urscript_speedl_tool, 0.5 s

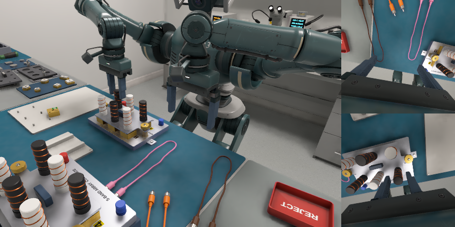R -172 330 727, 0 100 1, -76 -1 65, 42. L 56 288 509, 0 100 0, -76 0 65, 110. Base. Camera 430, 1 49 87, 100 -3 0

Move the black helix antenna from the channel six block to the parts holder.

speedl(in_tool([0.000, -0.001, 0.032, 0.00, 0.00, 0.00]), a=5) # right
rq_move(157) # right
speedl(in_tool([0.000, 0.000, 0.000, 0.00, 0.00, 0.00]), a=5) # left
rq_move(0) # left
set_base([0.000, 0.000, 0.000])
